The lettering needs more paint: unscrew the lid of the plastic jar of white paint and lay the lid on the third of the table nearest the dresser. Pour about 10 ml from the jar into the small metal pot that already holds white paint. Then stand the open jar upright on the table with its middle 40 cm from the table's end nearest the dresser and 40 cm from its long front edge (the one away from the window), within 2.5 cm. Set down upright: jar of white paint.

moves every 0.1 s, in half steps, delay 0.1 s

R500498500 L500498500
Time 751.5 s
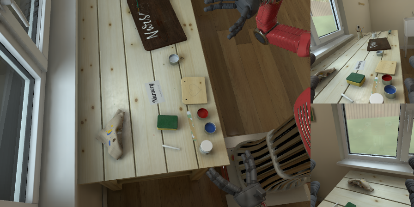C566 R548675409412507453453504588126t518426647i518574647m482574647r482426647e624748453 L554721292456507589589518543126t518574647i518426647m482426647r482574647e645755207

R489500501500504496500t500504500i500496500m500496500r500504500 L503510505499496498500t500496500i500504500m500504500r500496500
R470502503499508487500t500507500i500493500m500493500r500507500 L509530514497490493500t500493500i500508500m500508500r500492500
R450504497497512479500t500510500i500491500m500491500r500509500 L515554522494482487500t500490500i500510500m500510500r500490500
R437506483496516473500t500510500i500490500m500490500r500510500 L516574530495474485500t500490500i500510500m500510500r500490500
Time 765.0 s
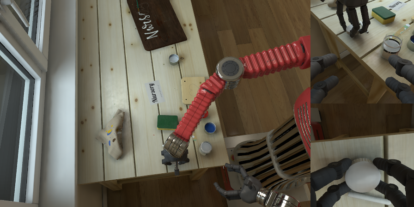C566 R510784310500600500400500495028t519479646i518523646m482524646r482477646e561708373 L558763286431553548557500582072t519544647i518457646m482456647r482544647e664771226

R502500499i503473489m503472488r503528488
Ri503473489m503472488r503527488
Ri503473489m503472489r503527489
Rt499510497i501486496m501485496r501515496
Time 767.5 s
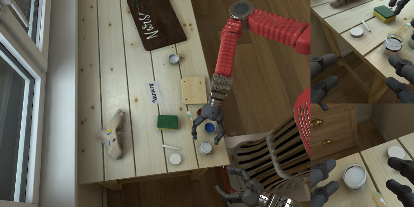C566 R544760328479566428404498527072t519456646i518544647m482544647r482456647e583713446 L559762284431554548557500582072t519544647i518457646m482456647r482544647e664770225

R522496510485504500500
R510498507
hold
hold
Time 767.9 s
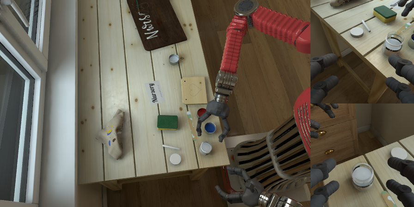C566 R547760330476559423404500530072t519456646i518544647m482544647r482456647e590716452 L559762284431554548557500582072t519544647i518457646m482456647r482544647e664770225

hold
R498518492
R497540484
R495560476
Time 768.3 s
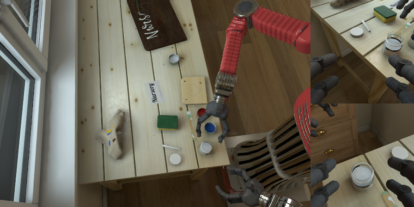C566 R547763329476559423404500529072t519456646i518544647m482544647r482456647e590716451 L559762284431554548557500582072t519544647i518457646m482456647r482544647e664770225

R492568473503498501500
R493564475
R496550482
R499542487
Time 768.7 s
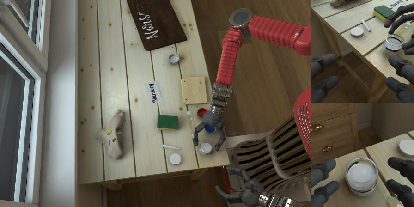C566 R545776324477559423404500528072t519456646i518544647m482544647r482456647e587724445 L559762284431554548557500582072t519544647i518457646m482456647r482544647e664770225

R498530490e496514486
R499518494e497506493
hold
hold
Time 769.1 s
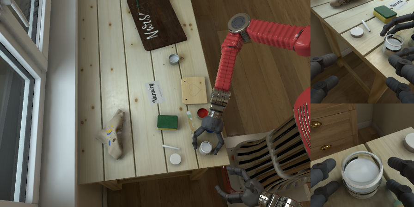C566 R545782322477559423404500528072t519456646i518544647m482544647r482456646e586728442 L559762284431554548557500582072t519544647i518457646m482456647r482544647e664770225

hold
R501498502t500502500i500498500m500498500r500502500
R502498504t500505500i500495500m500495500r500505500
R502498504t500509500i500492500m500491500r500509500
R501498502t500510500i500490500m500489500r500511500
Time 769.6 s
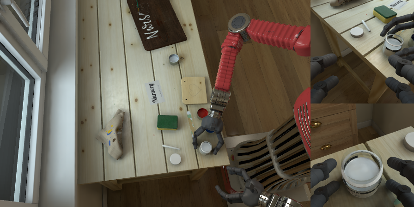C566 R545782322477559423404500528069t519458647i518542647m482542647r482458647e586728442 L559762284431554548557500582072t519544647i518457646m482456647r482544647e664770225

Rt500511500i500489500m500489500r500511500
Rt500511500i500488500m500489500r500511500
Rt500504499i500494499m500494499r500506499
Rt500508498i500489497m500487497r500512497
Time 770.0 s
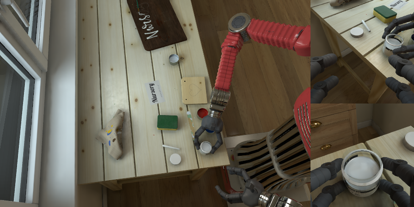C566 R545782322477559423404500528047t519469647i518532647m482532647r482469647e586728443 L559762284431554548557500582072t519544647i518457646m482456647r482544647e664770225

Rt500513496i500481494m500479494r500519494
Rr500520494
hold
R501494502
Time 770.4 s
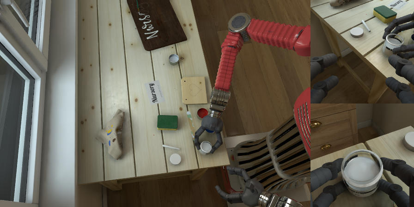C566 R545782322477560423404500528042t519471646i518529646m482530646r482471646e586728443 L559762284431554548557500582072t519544647i518457646m482456647r482544647e664770225

R502472504r500519495
R501448511498502501500
R496428530499508498500
R493424552502514495500
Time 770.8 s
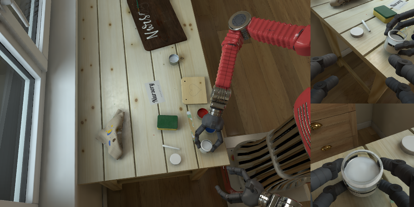C566 R545777323476559423404500529042t519471646i518529646m482530646r482471646e587725444 L559762284431554548557500582072t519544647i518457646m482456647r482544647e664770225

R490444579507524490500
R490476597509530487500
R487492605509532487500
R485494606509534487500e551460549
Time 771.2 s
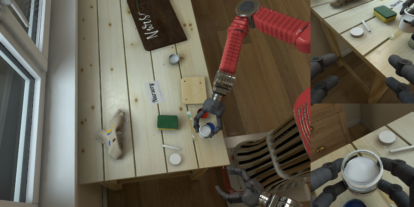C566 R543767336470563428409503541042t519471646i518529646m482530646r482471646e594717455 L559762284431554548557500582072t519544647i518457646m482456647r482544647e664770225

R486496608509534487500
R487494605509534487500
R486494608509534487500
R485494606510534489500
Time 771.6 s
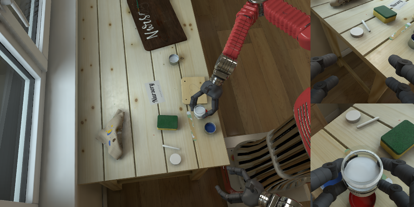C566 R539767362459572444425509565042t519471646i518529646m482530646r482471646e605709464 L559762284431554548557500582072t519544647i518457646m482456647r482544647e664770225

R484494609511534486500
R486496603511534486500
R484494604509534487500
R484494609509534487500t500514496i500480494m500478494r500521494
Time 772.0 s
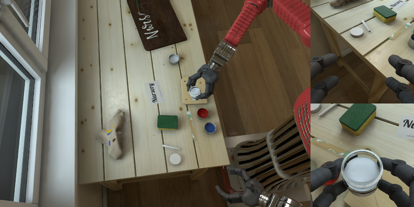C566 R536766385455580460444510582042t519471646i518529646m482530646r482471646e615703470 L559762284431554548557500582072t519544647i518457646m482456647r482544647e664770225

R485494606509534487500
R483494607512534488500
R484496609512534488500
R484496604509534487500
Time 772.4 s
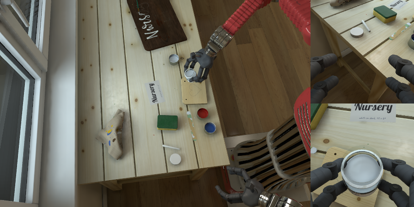C566 R532766409455586477467507594042t519471646i518529646m482529646r482471646e622698473 L559762284431554548557500582072t519544647i518457646m482456647r482544647e664770225

R483494607509536487500
R484494604510534484500
R485500586510528480500
R482508566508520474500
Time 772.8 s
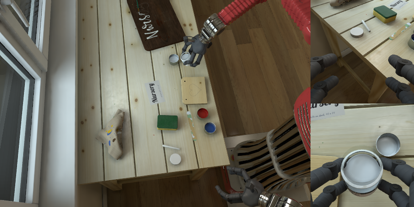C566 R529766429459591492489504599042t519471646i518529646m482529646r482471646e623697473 L559762284431554548557500582072t519544647i518457646m482456647r482544647e664770225

R484516536505512467500e442518480
R485516511502504466500
R489510501501500473500
R495508498500500480500
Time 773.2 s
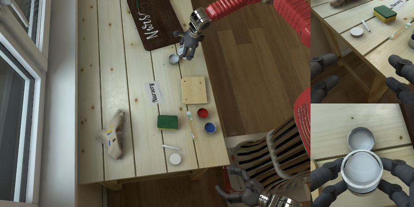C566 R526769441478598500502500600042t519471646i518529646m482529646r482471646e613700470 L559762284431554548557500582072t519544647i518457646m482456647r482544647e663770225

R497502499502500490500
hold
hold
R503498501
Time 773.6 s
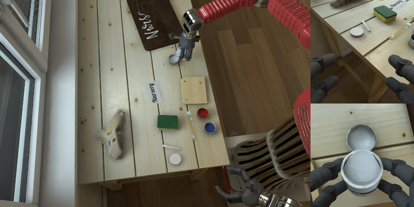C566 R525771440490600501502499600042t519471646i518529646m482529646r482471646e608702467 L559762284431554548557500582072t519544647i518457646m482456647r482544647e663770225

R503500501499500498500
R504516498498502486500
R505528497498502472500
R502524499497502466500
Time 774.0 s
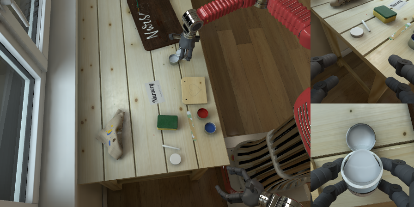C566 R526772440494600500503500600042t519471646i518529646m482529646r482471646e607703466 L559762284431554548557500582072t519544647i518457646m482456647r482544647e663770225

R497506499498500463500
R497494499498500463500
R497492499500500467500
R497494499500500480500
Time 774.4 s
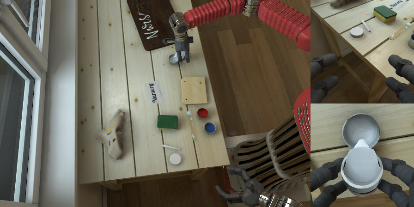C566 R526775440517599499503501600042t519471646i518529646m482529646r482471646e594706458 L559762284431554548557500582072t519544647i518457646m482456647r482544647e663770225

hold
hold
hold
R501496502
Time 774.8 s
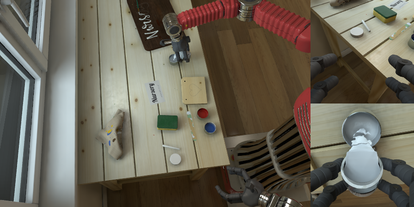C566 R526775440529596498503501600042t519471646i518529646m482529646r482471646e590707454 L559762284431554548557500582072t519544647i518457646m482456647r482544647e663770225

hold
hold
hold
hold
